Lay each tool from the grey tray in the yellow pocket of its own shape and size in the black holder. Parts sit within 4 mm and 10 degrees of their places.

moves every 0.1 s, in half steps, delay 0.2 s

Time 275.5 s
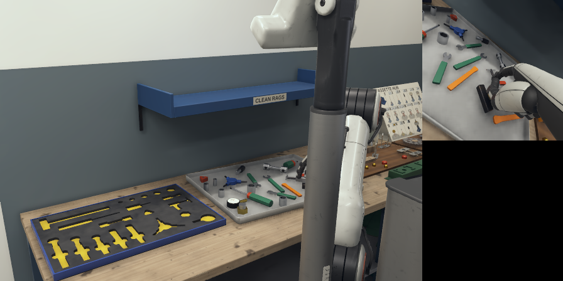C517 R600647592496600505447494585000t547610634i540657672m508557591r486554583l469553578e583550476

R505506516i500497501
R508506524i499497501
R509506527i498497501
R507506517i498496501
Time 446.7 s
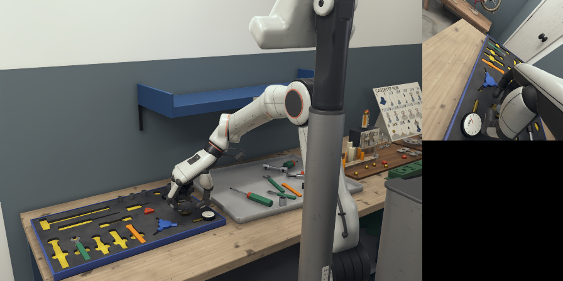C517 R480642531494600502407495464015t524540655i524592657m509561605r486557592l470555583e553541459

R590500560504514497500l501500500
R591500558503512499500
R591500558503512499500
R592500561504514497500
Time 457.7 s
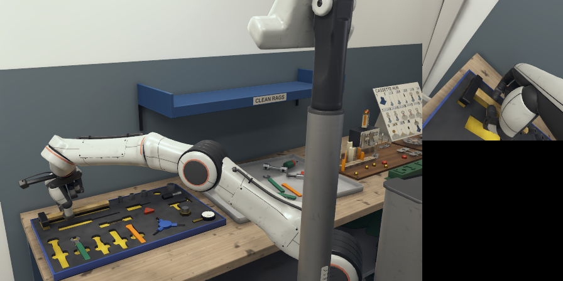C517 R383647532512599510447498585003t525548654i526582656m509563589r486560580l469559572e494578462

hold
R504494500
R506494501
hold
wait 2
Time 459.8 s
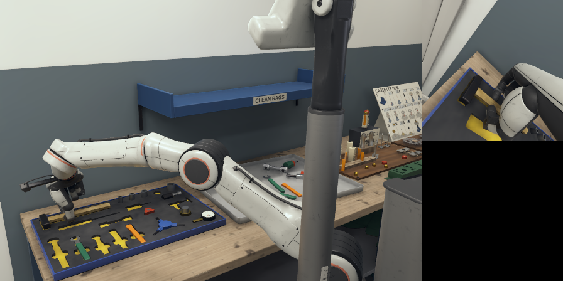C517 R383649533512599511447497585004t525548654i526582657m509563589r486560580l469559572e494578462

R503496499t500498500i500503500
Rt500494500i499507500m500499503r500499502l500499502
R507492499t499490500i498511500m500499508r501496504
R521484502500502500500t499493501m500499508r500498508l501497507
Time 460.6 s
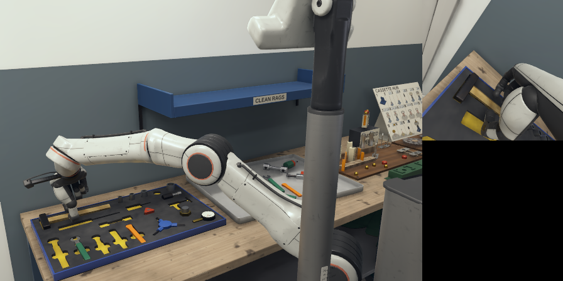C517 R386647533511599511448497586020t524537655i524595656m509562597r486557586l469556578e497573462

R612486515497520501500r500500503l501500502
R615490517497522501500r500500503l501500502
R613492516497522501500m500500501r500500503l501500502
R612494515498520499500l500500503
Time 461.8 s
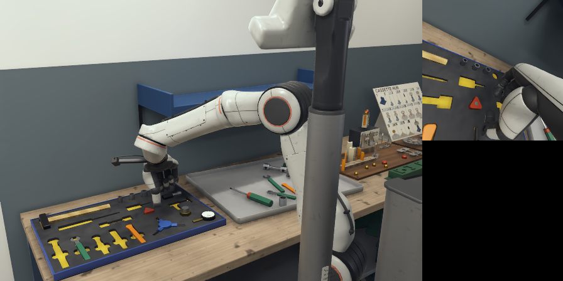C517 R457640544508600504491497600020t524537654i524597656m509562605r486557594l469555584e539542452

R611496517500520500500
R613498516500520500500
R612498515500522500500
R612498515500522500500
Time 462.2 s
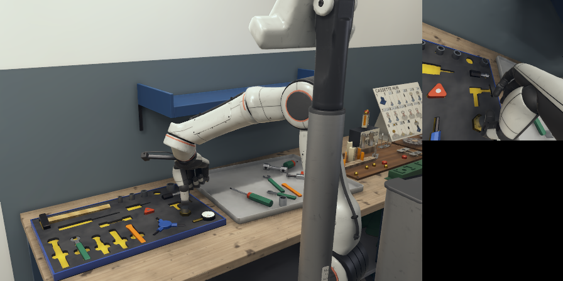C517 R481640547506600503507497600020t524537654i524597656m509562605r486557594l469555584e550539446

R611498517500520500500
R612498518500520500500
R611498517500522500500
R613498516502522501500
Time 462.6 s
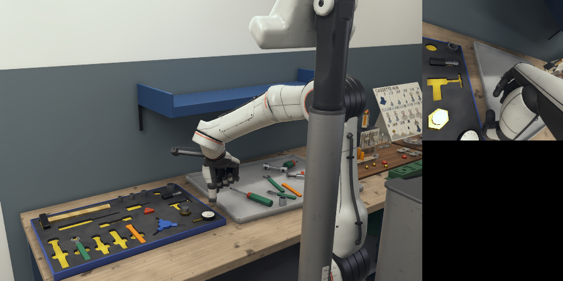C517 R505640551504600502522497597020t524537654i524597656m509562605r486557594l469555584e559537440

R613500516502522501500
R610500514503520499500
R610502514503520499500
R612506515501522498500
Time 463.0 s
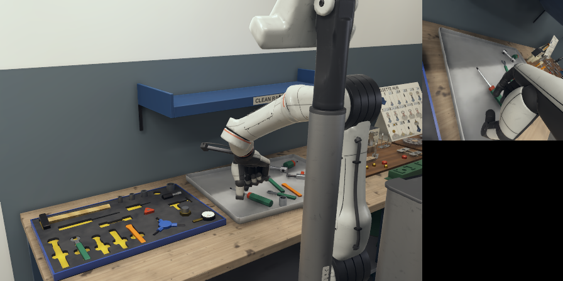C517 R526640554502600501536498593020t524537654i524597656m509562605r486557594l469555584e563537435

R606510517501520498500
R583512514503516499500
R561514509503512499500
R534514504
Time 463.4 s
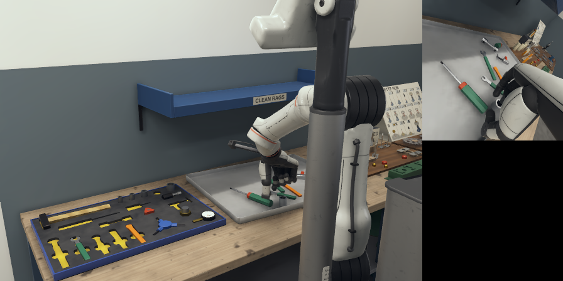C517 R552642557501600501551498586020t524537654i524597656m509562605r486557594l469555584e564537433

R516510504
R504504502501502498500
hold
hold
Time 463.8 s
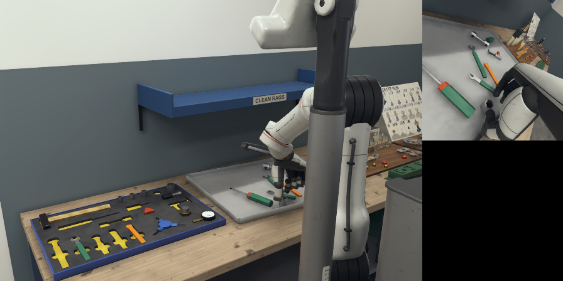C517 R561644558501600502555498583020t524537654i524597656m509562605r486557594l469555584e563537435

hold
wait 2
R500502500
R498502499
hold
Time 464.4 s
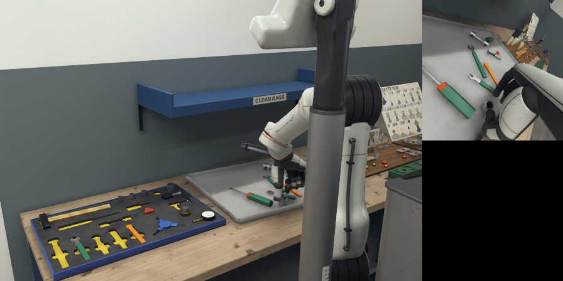C517 R561645559501600503556497583020t524537654i524597656m509562605r486557594l469555584e563537435

hold
hold
R501512498
R501522498501498498500
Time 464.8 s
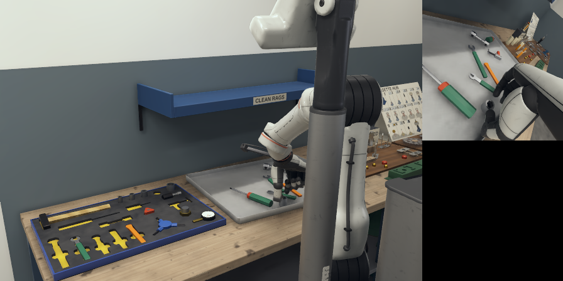C517 R560645558501600503556497583020t524537654i524597656m509562605r486557594l469555584e563537435

R500522500
R500514500
R501508498
R501502498
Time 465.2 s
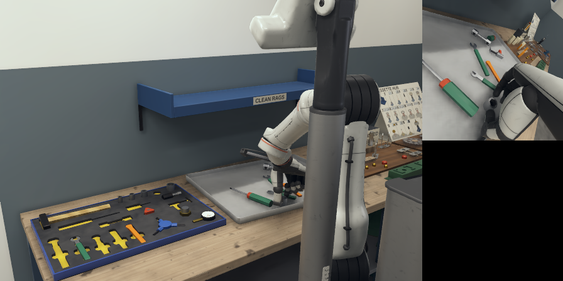C517 R560648559502600503555496583020t524537654i524597656m509562605r486557594l469555584e563537437

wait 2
Rt501505500i501495500
hold
Ri501495500
Ri500495500
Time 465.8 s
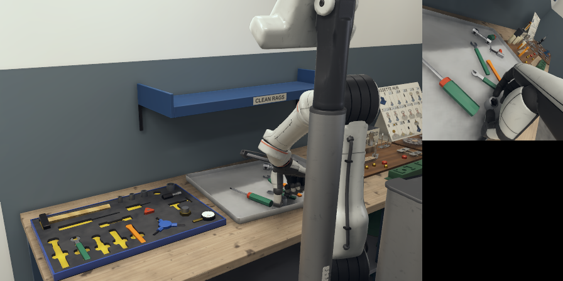C517 R561650558502600503555496583019t524538654i524595656m509562605r486557594l469555584e563537437

Ri500495500
Rt500502501i500495500
Rt500503501i500499500
Rt500500499i500499499
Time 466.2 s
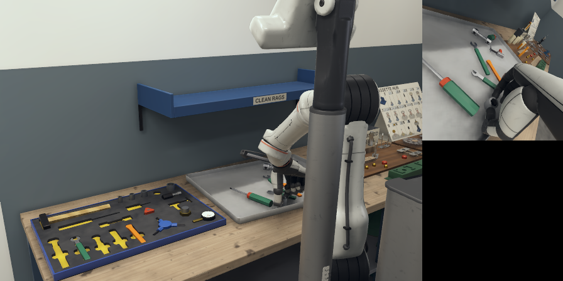C517 R561650558502600503555496583012t524542654i525589657m509562605r486557594l469555584e563537437

Rt500502498i501496498m500500497r500501497l501501498
Rt500504498i501494497m500499495r500500496l501501496
R500496500r500500496
R500488500t501506498i501494498m500500495r500500496l501501496
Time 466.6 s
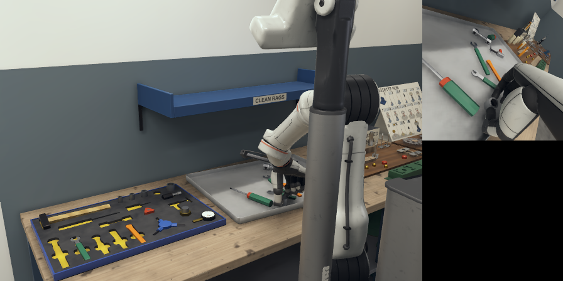C517 R561650558502600503555496583011t524543654i525588657m509562604r486557593l470555584e563537437

R500482500m500500495r500500496l501501497
R501480498t501506498m500500496r500501496l501501497
R501484498m500500496r500501496l500501497
Rm500500496r499501496l500501497
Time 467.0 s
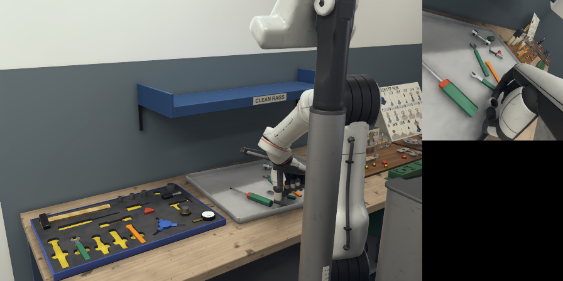C517 R560647559502600503555496583009t524543654i525586656m509561597r486557587l470557578e563537436

R500496500m500500496r499501496l500501497
Rm500501497r499501497l500501497
hold
Rm500502498r500502498l500501499
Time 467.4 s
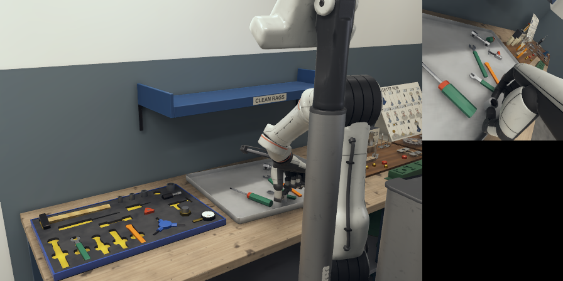C517 R560646558502600503555496583009t524543654i525587656m509561592r486558582l470559574e563537435

hold
R493490501
R479478505498498499500
R455470508498494499500
R426474513500490500500
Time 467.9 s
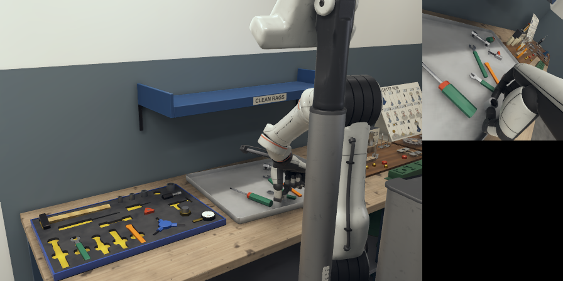C517 R560646558502600503555496583010t524543654i525587656m509563589r486560580l469560572e563537435

R408482518500488500500
R399490517500488500500
R397496517499488502500
R396498518499488502500
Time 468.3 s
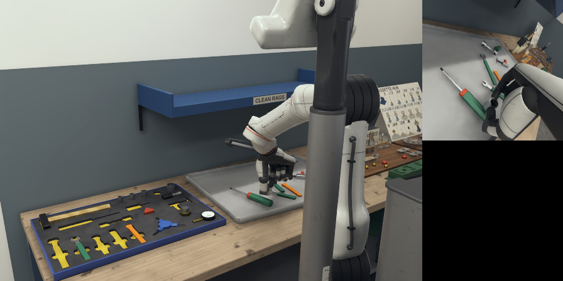C517 R548640561503600503551496586010t524543654i525587656m509563589r486560580l469560572e562537438

R398498519499488502500
R396498518501486503500
R396498518501486503500
R397498517501488503500
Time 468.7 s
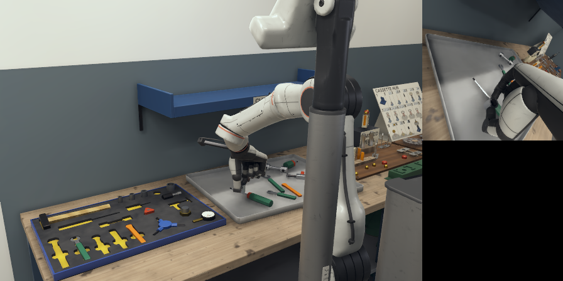C517 R525639565503600503543496590010t524543654i525587656m509563589r486560580l469560572e557538447

R399498517501488503500
R396498518501488503500
R396498518501488503500
R396498518501486503500
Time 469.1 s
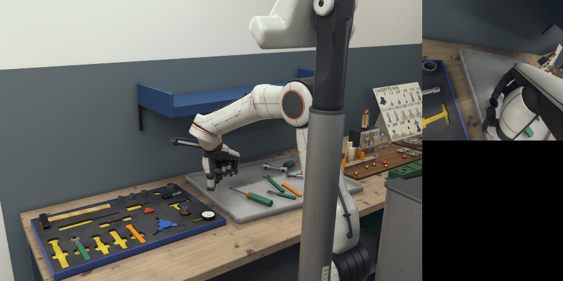C517 R500639569503600503533496594010t524543654i525587656m509563589r486560580l469560572e548541455

R400498518502486501500
R400498518502488501500
R400500518501488503500
R402506519501488503500
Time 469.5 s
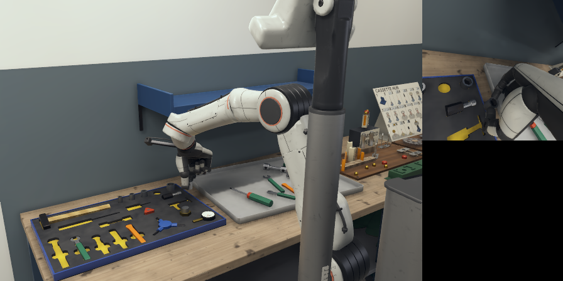C517 R479639573503600503525496597010t524543654i525587656m509563589r486560580l469560572e537546464

R417512518501488503500
R438518515501492503500
R466516509501496503500
R487510504
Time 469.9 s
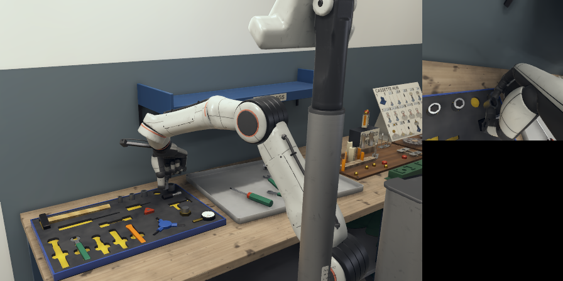C517 R455641577503600503516497599010t524543654i525587656m509563589r486560580l469560572e526555471

R499504502503498504500
R502500501
hold
hold
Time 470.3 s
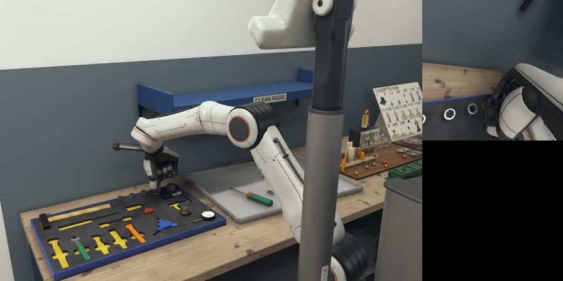C517 R450644579502600503514496599010t524543654i525587656m509563589r486560580l469560572e522557474

hold
hold
hold
R505496498
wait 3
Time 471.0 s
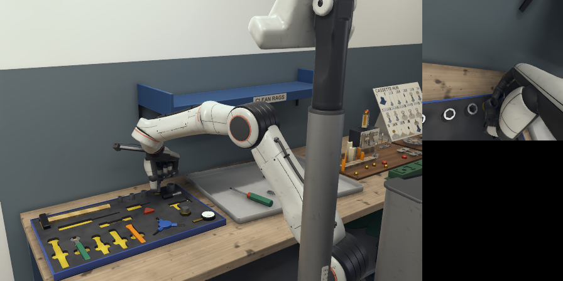C517 R450644579502600504513496599010t524543654i525587656m509563589r486560580l469560572e523557473

R503502499t502506498i500495499m500501500r499501499
R503506499
R503508499
R503508499
R503506499
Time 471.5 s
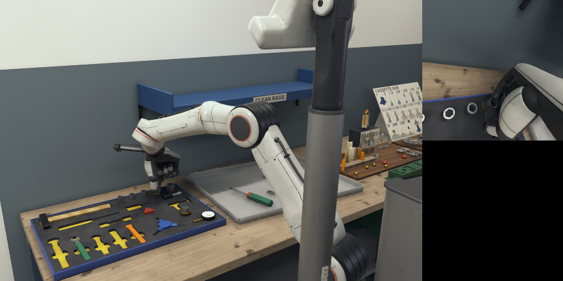C517 R450645579502600504513496599011t525543654i525587657m509564589r485561579l469560572e523557473

R503506499
R503504499
R503502499
hold
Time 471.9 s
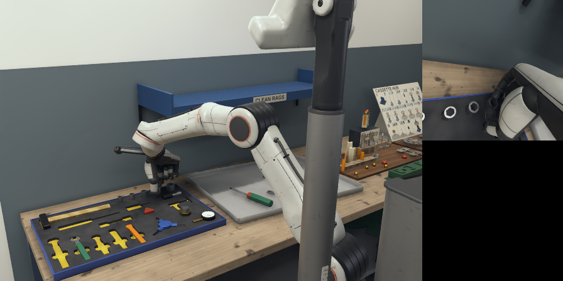C517 R450647579502600504513496599011t526544654i525587657m509564589r485561579l469560572e522558474

R501500498
hold
hold
Rt500504499i501496498
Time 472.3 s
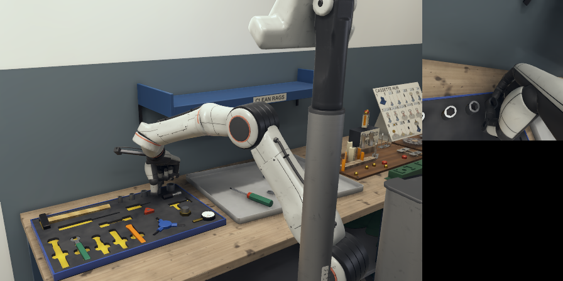C517 R450648579502600504513496599011t526544654i525587657m509564589r485561579l469560572e522558474

R503498499501500498500t500501499i500499499
R503498499500500500500t500499500i500501500
R503498499501500503500t500499500i500501500
Rt500498500i500502500
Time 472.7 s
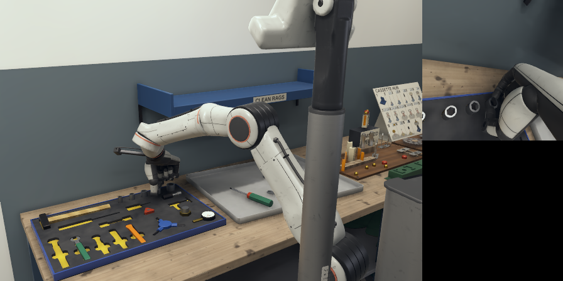C517 R450648579502600504513495599011t525543654i525587657m509564589r485561579l469560572e522558474

R503496499500500500500t500498500i500502500
Rt499495500i499506500m500499502r500499502l500499502
R503492499t499497500m500499508r501496504l499500504
R512478495500502500500t499499500m500499508r500498508l500498505
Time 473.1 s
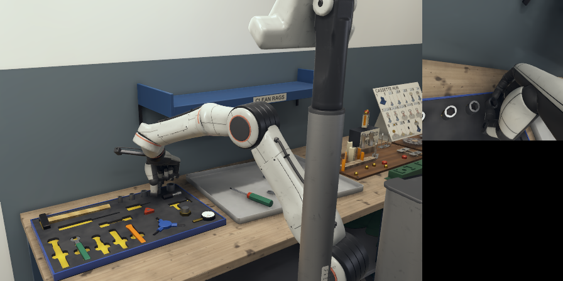C517 R450648579501600504513495599015t525541654i525589657m509564589r485561579l469560572e523557474

R527466491500504500500i500501499m500500509r500499506l502497508
R559466490502508501500m500499507r500500504l502497505
R589472490502510501500m500499506r500500503l501498504
R607484490500512500500m500500503r500500503l500500503
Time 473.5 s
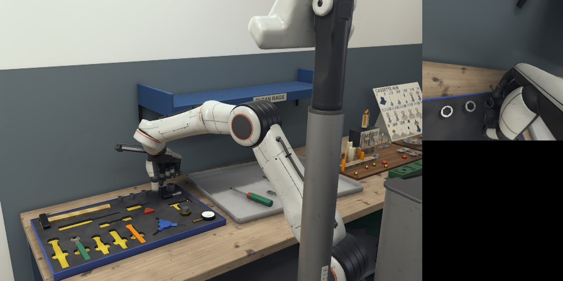C517 R453644578502600504515495599019t524538654i524595657m509563599r486558587l469557579e524555472

R610494492500512500500m500500502r500500503
R613502495499514497500r500500503l501500502
R613502495499514497500r500500503
R613504495498512499500
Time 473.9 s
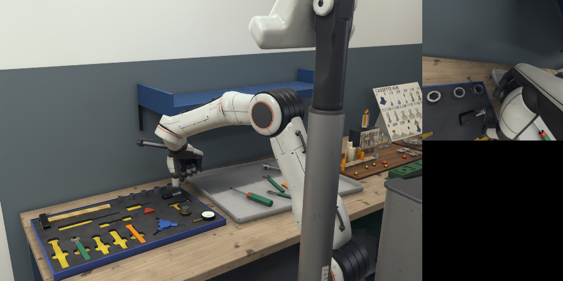C517 R474641576501600506523494597019t524538654i524595656m509562604r486557591l469556584e536547465

R610502496498512499500
R612502497498514499500
R610504496498514499500
R610504496499512497500
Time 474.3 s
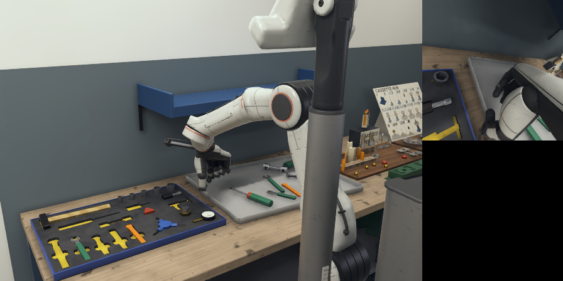C517 R498641576501600505532495595019t524538654i524595656m509562605r486557594l470556585e546542460

R612504497499512497500
R612504497500514500500
R612504497500514500500
R611504499499512497500
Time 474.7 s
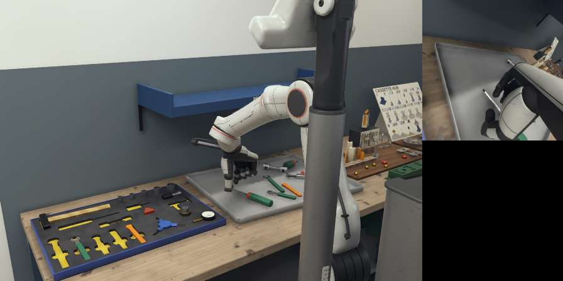C517 R521643575501600504541496591019t524538654i524595656m509562605r486557594l470556585e554540455

R609506498499512497500
R607510497501514498500
R602512499501512498500
R581516499499510497500
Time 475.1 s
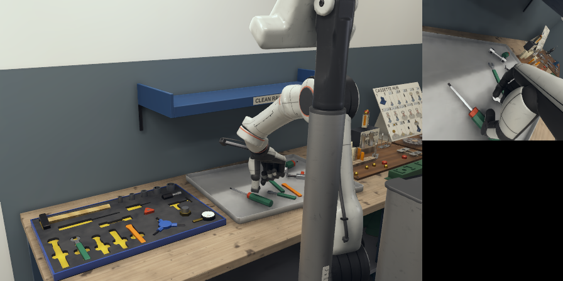C517 R546644575501600503549497587019t524538654i524595656m509562605r486557594l470556585e559539451

R559520499499508497500
R532518499
R512512499501502498500
hold
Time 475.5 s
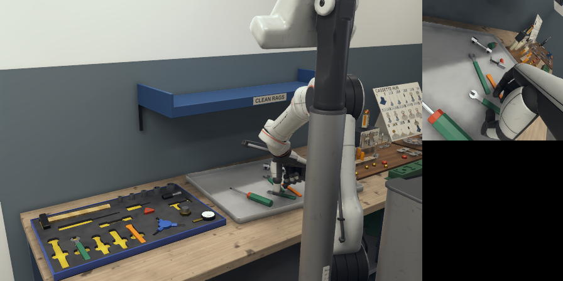C517 R564648575501600502556497583019t524538654i524595656m509562605r486557594l470556585e561538451

R500500500
hold
hold
hold
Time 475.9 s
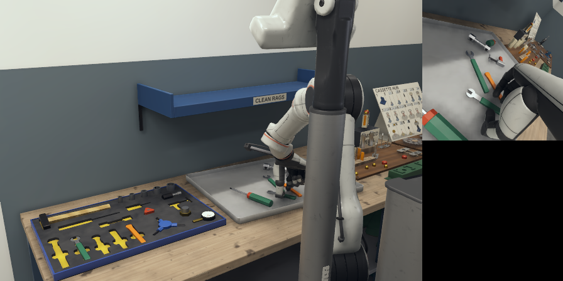C517 R565649575502600503556497583019t524538654i524595656m509562605r486557594l470556585e561539452

hold
R498498499
R496498498
hold
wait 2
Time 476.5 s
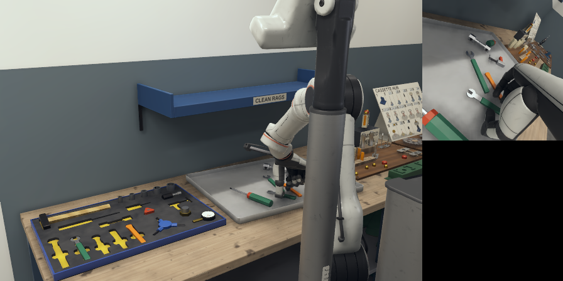C517 R565649575502600503556496583019t524538654i524595656m509562605r486557594l470556585e561539452

R501508498t500504500i500496500
R501518498499500502500t500504499i500496499m500500499r500500499l500500499
R501518498t500501500i500499500m500500501r500499500l500500499
R501510498t500501500i500497499m500500501r500500499
R501504498t501508498i502490497m500500497r500501497l500500497
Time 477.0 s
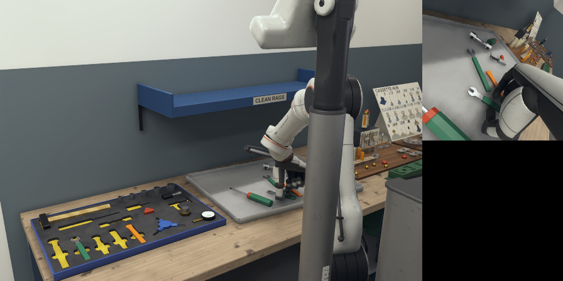C517 R565652575501600502556497583014t524542654i524592656m509562604r486557593l470556584e561539453

Rt500499500i500500501m500501500r500500501l500500501
Rt501505499i501495499m500500499r500500499l501500499
Rt500497502i499504502m500500502r500500502l501500502
Rt500500501i500499501
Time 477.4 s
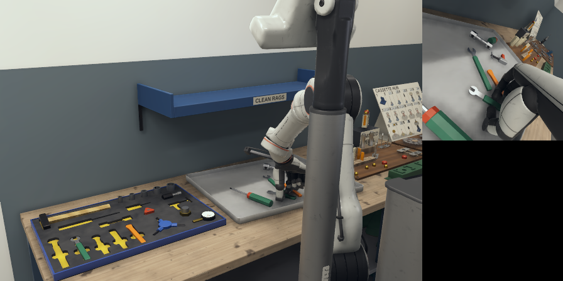C517 R565653575501600502556497583010t525544653i525589656m509562604r486557593l469555584e561539453

Rt499503501i500497501m500500502l500500501
hold
Rt500505500i500495500
Rt500504500i500495500
Rt500499500i500499500
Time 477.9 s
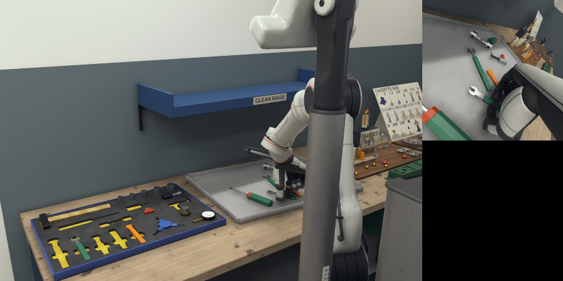C517 R565653575501600502556497583006t524547654i525586656m509561605r486557594l470555585e561539453

Rt500501499i500498499m500500499r500500499l500500499
Rt501505497i501495497m500500496r500500496l501500496
Rt501508496i501492496m500499495r500500496
R500492500t501507497m500500495r500500496l501501496
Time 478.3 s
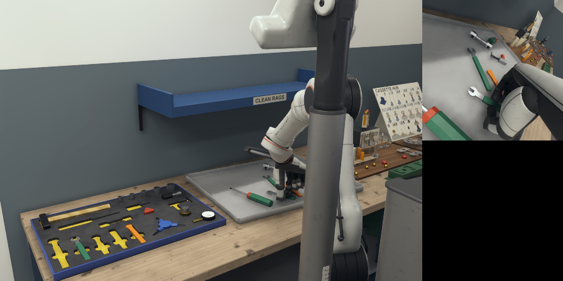C517 R565653575501600502556497583003t524548655i525583657m509561605r486557594l470555585e561539453

R500484500t501508497i501493497m500500495r500500496l501501496
R501480498m500500495r500500496
R501482498i501492497m500500496r500501496l500501497
R500486500t501508497m500500496r500501496l500501497
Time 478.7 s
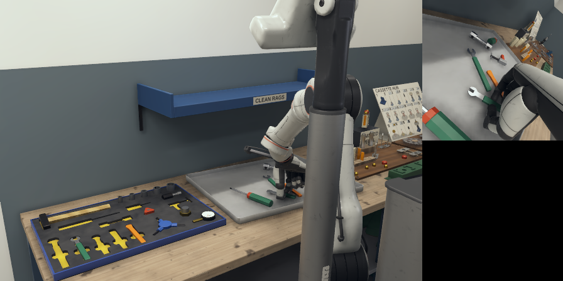C517 R565652575501600502556497583001t524550654i526582656m509561599r486557588l470556579e561539453

R500492500m500500496r499501496l500501497
hold
R501498498m500501497r499501497l500501498
hold
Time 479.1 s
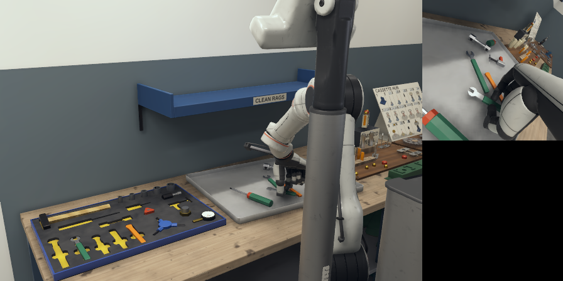C517 R565649575501600502556497583000t524550654i526582656m509561593r486558583l470558575e561539452

Rm500502498r500502498l500501499
R499496497
R485486490
R466476478500502500500
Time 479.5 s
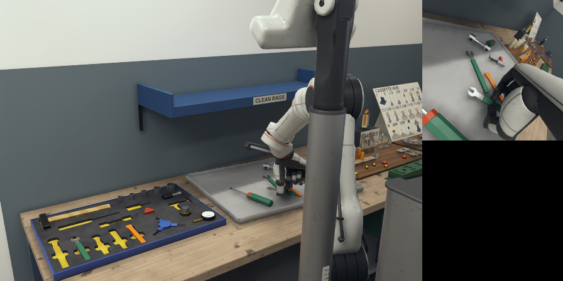C517 R565649575501600502556497583001t524550654i526582656m509563590r486559580l469559573e561539451

R442476463500506500500
R421480452500508500500
R409484446500508500500
R405488444499508502500
